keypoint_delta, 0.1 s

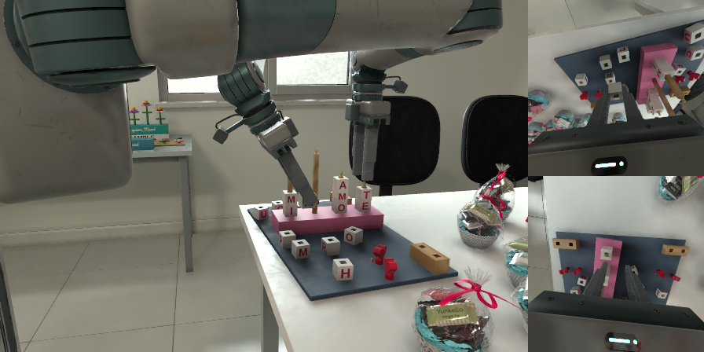R 229 220 859, 0 100 -1, 19 -1 -98, 41. L 86 236 735, 49 86 9, -19 1 98, 28. Base. Camera 1151, 0 26 97, 100 0 0

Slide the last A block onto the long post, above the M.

R475493446499501499499500499 L489459550505499474494500529 B500500500
